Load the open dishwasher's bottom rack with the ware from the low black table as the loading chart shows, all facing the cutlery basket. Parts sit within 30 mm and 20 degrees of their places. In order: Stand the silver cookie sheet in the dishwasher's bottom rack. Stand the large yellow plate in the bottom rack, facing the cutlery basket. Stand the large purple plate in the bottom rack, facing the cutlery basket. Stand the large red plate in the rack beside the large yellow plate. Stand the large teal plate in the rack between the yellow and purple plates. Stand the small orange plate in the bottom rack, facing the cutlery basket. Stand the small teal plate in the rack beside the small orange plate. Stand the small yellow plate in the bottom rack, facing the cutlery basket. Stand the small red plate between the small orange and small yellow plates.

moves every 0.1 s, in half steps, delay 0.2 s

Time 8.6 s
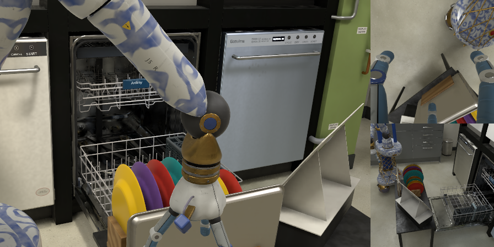C521 R513626419500600500431500572142t500418647i571541647m429541647e452509410

hold
R501500509t500506500i495497500m505497500
R504500520498502499500t500512500i490494500m510494500
R508502545497506497500t500511500i490494500m510494500
R511504572495508496500t500509499i491495499m509495499
R514504589493510496500t500506500i491495500m509495500
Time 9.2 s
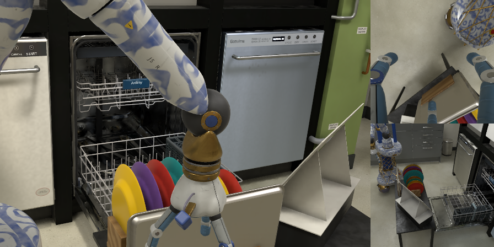C521 R513626422501600499432501573129t500427647i563536647m437536647e452509411

R516506601493512496500t500505500i490495500m510495500
R517506605493512496500t500506500i490494500m510494500
R517506605494512494500t500507500i490494500m510494500
R519506606494510494500t500508500i490494500m510494500
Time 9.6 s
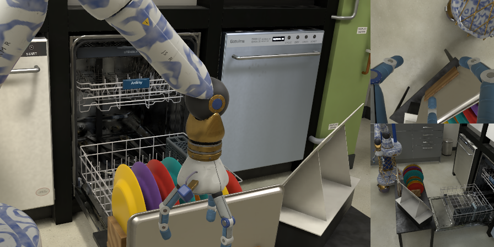C521 R517627442503600494438507578107t500436647i552530647m448530647e456512421

R517506605493510496500t500508500i490494500m510494500
R517506605494512494500t500508500i490494500m510494500
R517506605494512494500t500508500i490494500m510494500
R517508605494510494500t500508500i496497500m505497500
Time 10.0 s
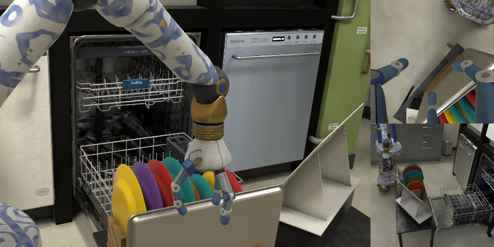C521 R521628465506599487446514583082t500445647i540523647m460523647e460518435

R519512606496510494500t500511500i495497500m505497500
R517522597497510497500t500512500
R514532587497506497500t500503499i493497498m507496498
R511534567499504497500t500513496i481489493m519489493
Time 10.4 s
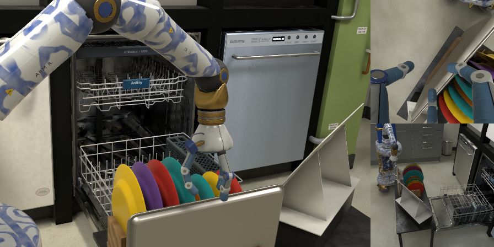C521 R525630488509598482453520586062t500457647i533518647m468518647e464530451

R507528541t500501500i499500500m501500500
R504516518501500498500t500511499i492495498m508496498
Rt500498502i510506503m490506503
hold
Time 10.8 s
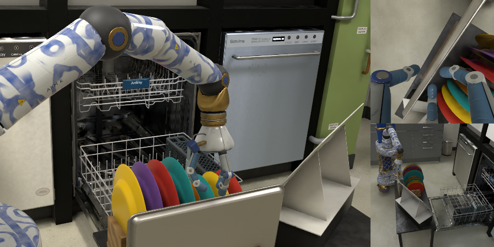C521 R527637501509598480456522587042t500466645i523513644m478513644e467543461

hold
hold
hold
R500508500
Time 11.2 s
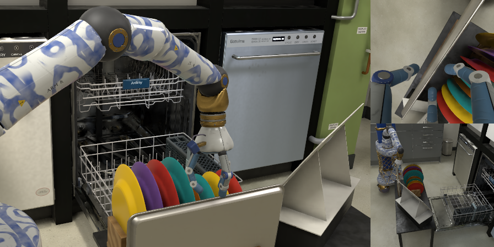C521 R527637501510598480456522587054t500465647i530518646m470517646e467544462

R500518500
R501526503
R501534503t500503500i498499500m502499500
R503534499t500505500i496498500m504498500
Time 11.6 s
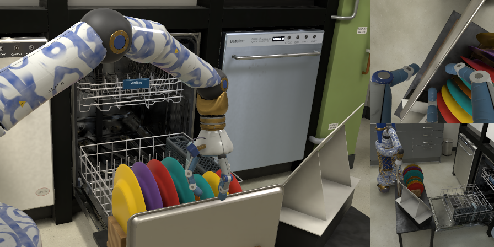C521 R527640501510598480456522587054t500465647i531518646m470518646e468545462

R503530492t500505500
R503524491t500505500i496498500m504497500
R505520491t500505500i496497500m504497500
R505516491t500505500m504498500
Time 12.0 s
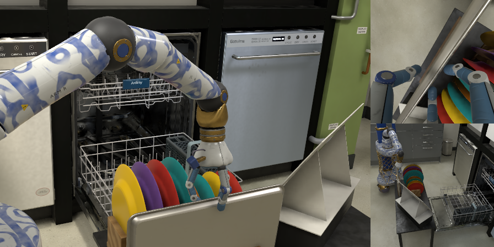C521 R528647500510598480456522587046t500470647i527516646m473516646e469548463

R504512493t500505500i496497500m504498500
R501506496t500505500i496498500m504498500
Rt500505500i496498500m504498500
R500500500t500505500i496498500m504498500
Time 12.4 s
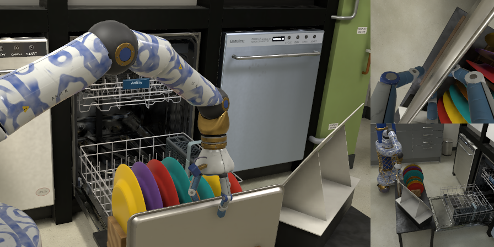C521 R529650499510598480456522587033t500477647i522513646m478513646e470550463

Rt500505500i496498500m504498500
Rt500505500i496498500m504497500
Rt500505500i496498500m504497500
Rt500505500i496498500m504497500
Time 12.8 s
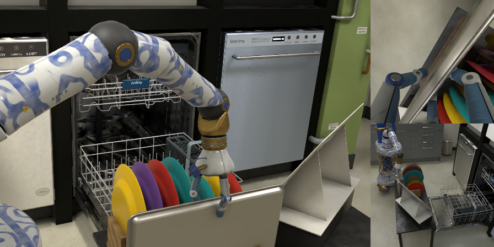C521 R529650499510598480456522587022t500483647i518510646m483510646e470550463

Rt500505500i496497500m504498500
Rt500505500i496497500m504498500
Rt500505500i496497500m504498500
Rt500500499i496497500m504497500
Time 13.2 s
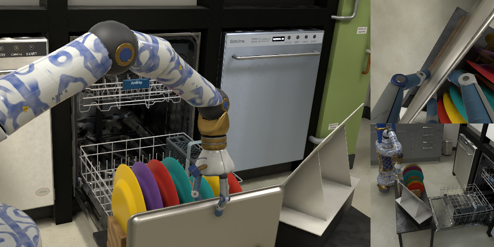C521 R529650499510598480456522587012t500489647i513508647m487508647e470550463

Rt500499499i495497500m505497500
Ri495497499m505496499
Ri494496499m505496499
Ri495496499m505496499
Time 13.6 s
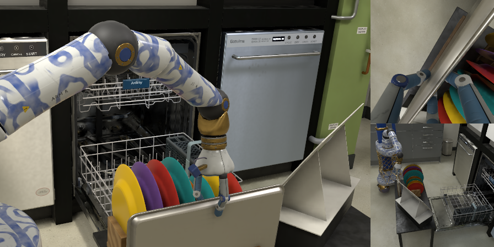C521 R529650499510598480456522587008t500488647i510506647m491506647e470550463

Rt500502499i498499499m502498499
R501498498t500514493i485491489m515491489
R501490498t500525485i473484476m528483475
R500476500t500531478i466479465m534479464
R500454500i467480466m533479465
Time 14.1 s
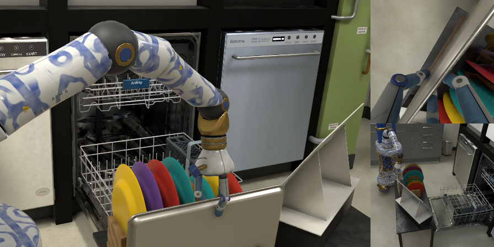C521 R529650499510598480456522587002t500488647i506505647m494505647e470550463

R501432498m533479466
R501412498
R500394500
R500386500
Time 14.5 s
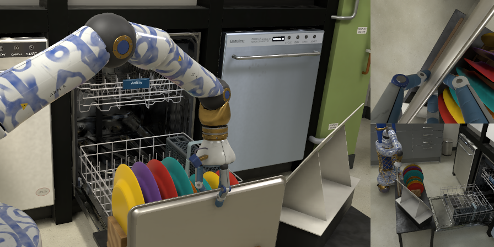C521 R529642499509598481456521587000t500489646i505505646m495505646e469545461

R500388500
R501390503
R499390504i468480468
R500390500
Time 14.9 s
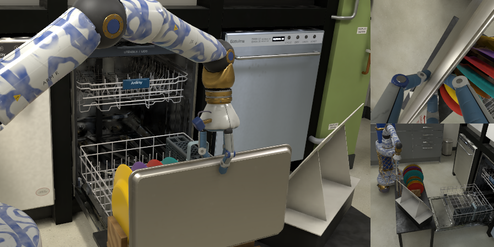C521 R529620498510598481456522587000t500489646i505504645m495504646e465536457

R500390500
R498394499
R493400496
R482416485
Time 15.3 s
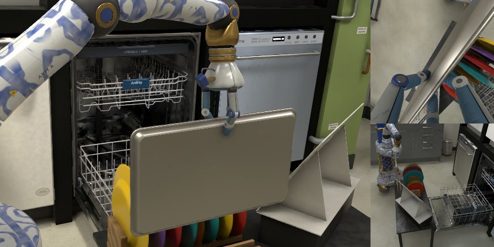C521 R529596499510598481456522587000t500489646i505504645m495504646e463532456

R471438479
R475460481
R481478487
hold
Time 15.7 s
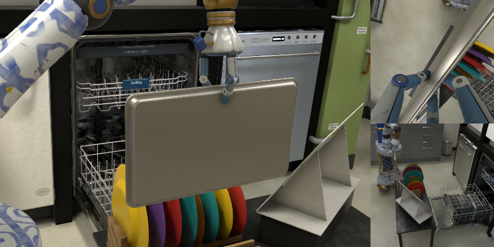C521 R525579496510598481456522587000t500489646i505504645m495504646e460528454

hold
R498496499
hold
hold
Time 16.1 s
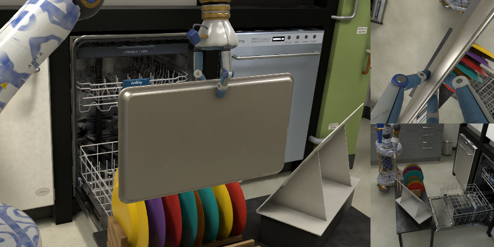C521 R523576495510598480456522587000t500489646i505504645m495504646e457525452

hold
B502504499
B504511498
R499496502 B507518496
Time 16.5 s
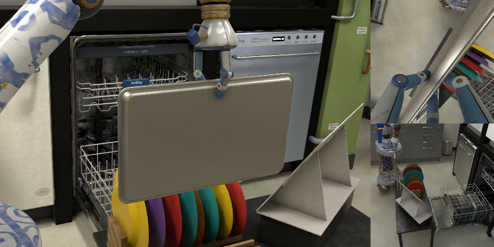C521 R523576495510598480456522587000t500489646i505504645m495504646e457525452

B510525495
B513532493
B516539492
B518545491
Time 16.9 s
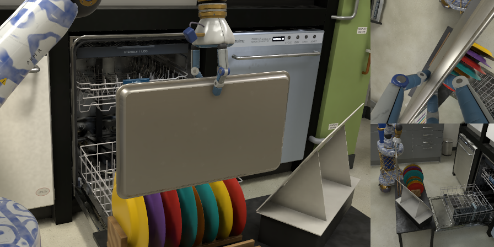C521 R521576500509598480457522588000t500489646i505504645m495504646e455525458

B521550490
B523554489
B524558488
B525562487
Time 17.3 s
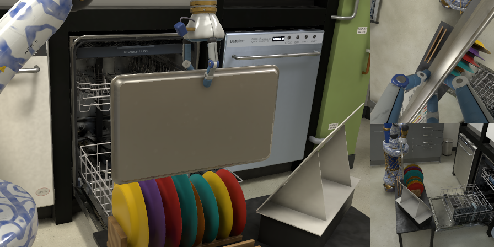C521 R516576516509598480459522589000t500489646i505504645m495504646e449525476

B526564487
B526564487
B527564487
B527565487
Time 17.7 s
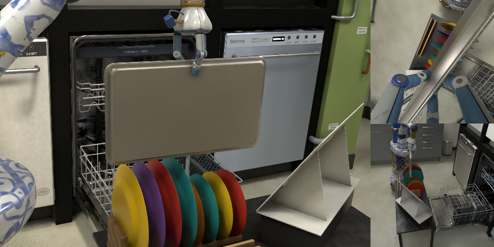C521 R510576539508598480463522590000t500489646i505504645m495504646e441525501

B526563487
B525561487
B523557488
B522554489
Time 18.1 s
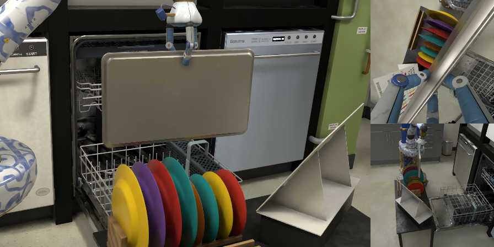C521 R504576563507598479466522592000t500489646i505504645m495504646e435525528

B520549490
B518544491
B516538492
B513532493
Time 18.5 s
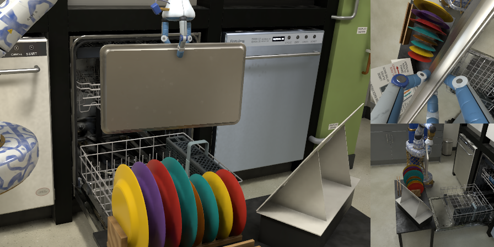C521 R501576584507598479470522593000t500489646i505504645m495504646e430525551

B510525495
B507517497
B504509498
B502506498
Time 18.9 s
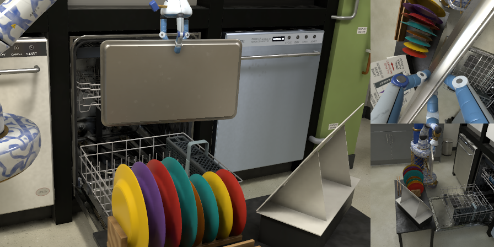C521 R499576596506598479472522593000t500489646i505504645m495504646e427525565

B506512497
B513525495
B520537492
B524544490
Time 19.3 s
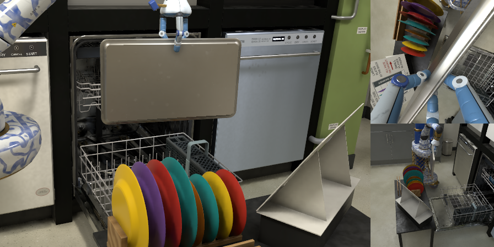C521 R498576599506598479472522594000t500489646i505504645m495504646e426525569

B525546490
B523542491
B518532493
B510519496
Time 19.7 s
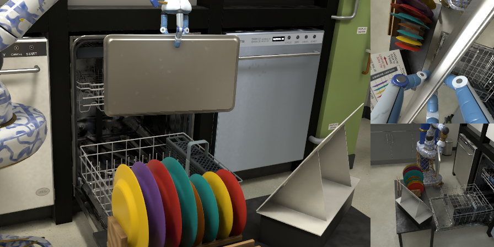C521 R499576616505598479475522594000t500489646i505504645m495504646e426525588

B504508498
B507507498
B516514496
B525523493
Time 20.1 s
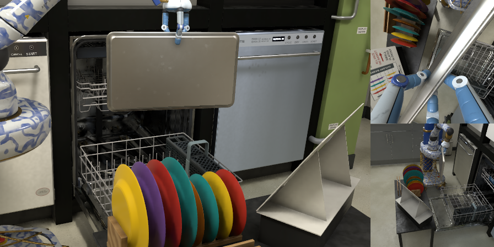C521 R499576625505598479476522595000t500489646i505504645m495504646e426525598

B531530492
B536535490
B538537489
B539537489
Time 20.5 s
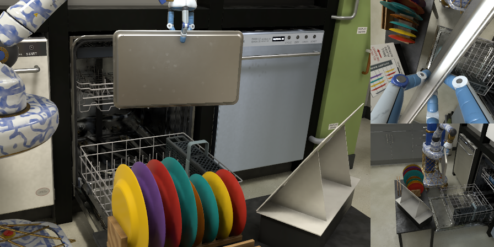C521 R504576635505598479478522595000t500489646i505504645m495504646e430525609

B537536490
B534532491
B528526493
B520519495
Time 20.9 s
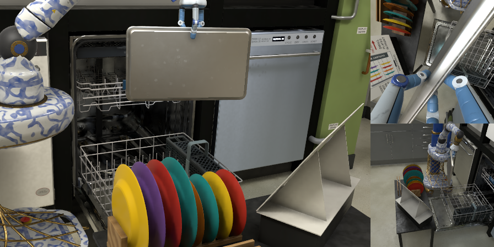C521 R512576653504598479481522596000t500489646i505504645m495504646e438525629

B511512497
hold
hold
hold
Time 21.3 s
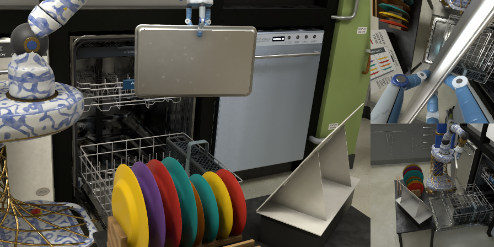C521 R517576663504598478483522596000t500489646i505504645m495504646e442525641

hold
hold
hold
R491500501500504500500
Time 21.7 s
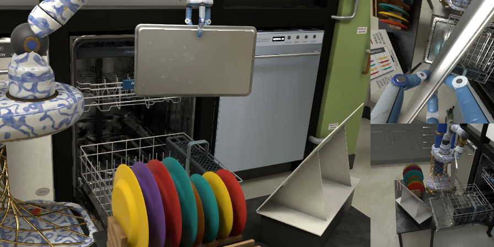C521 R517576663504598478483522596000t500489646i505504645m495504646e442525641

R480504504500508500500
R464512507500516500500
R450520510500524500500
R434528513500530500500
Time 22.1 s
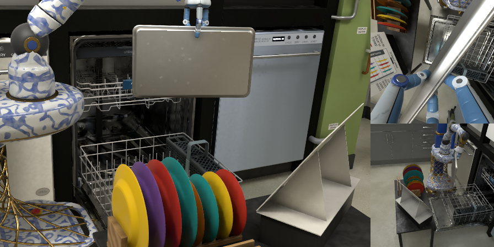C521 R514578664503598478487522597000t500489646i505504645m495504646e441523640

R423534516503534499500
R418538516503538499500
R417540514502538501500
R417542514501538503500
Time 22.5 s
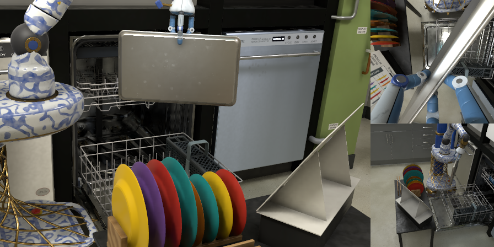C521 R499586667499598479510521597000t500489646i505504645m495504646e431516639

R418542516502538501500
R418544516500538500500
R418546516500538500500
R418548516502538501500
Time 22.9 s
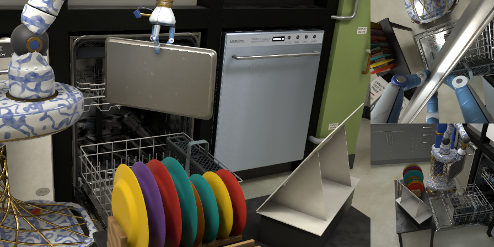C521 R481597671494598482538519590000t500489646i505504645m495504646e422510638

R418548516502538501500
R419548514502540501500
R419550514502538501500
R419550514502538501500
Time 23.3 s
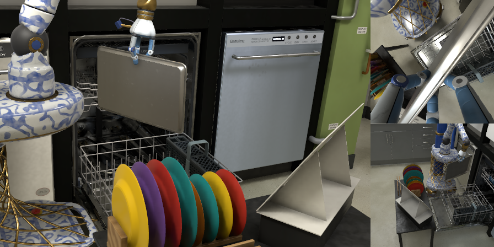C521 R463609674489598485563519576000t500489646i505504645m495504645e416507639

R421550515502536501500
R432544513500532500500
R444536510500526500500
R462524506502518501500
